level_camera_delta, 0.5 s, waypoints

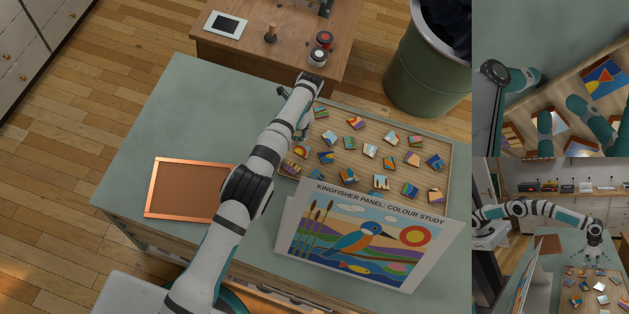R 239 1067 619, -1 100 0, 94 1 -34, 40, tips 0 -30 147, 112 -36 129, 17 18 144, -22 18 144, -112 -36 129. Base. Camera 1113, 4 90 43, 100 -4 0

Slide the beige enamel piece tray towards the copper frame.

R507515500500501499501i500500500m500500500r500499500l500500500 B500500500
